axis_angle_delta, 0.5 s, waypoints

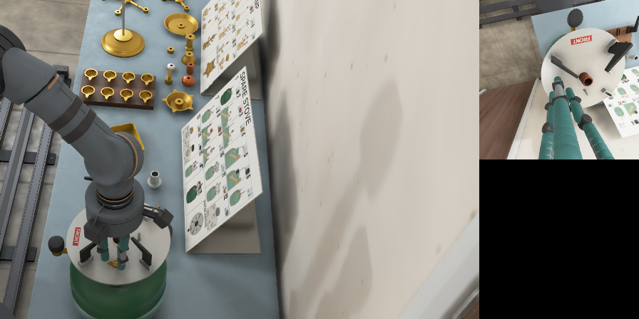R 505 -121 299, 1 0 -100, -52 85 0, 27. Camera 568 -783 1391, 13 64 -76, 99 -3 15

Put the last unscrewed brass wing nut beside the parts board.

position: 0.0 0.2 -2.0; rotation: 0.00 0.00 -1.00 16.5
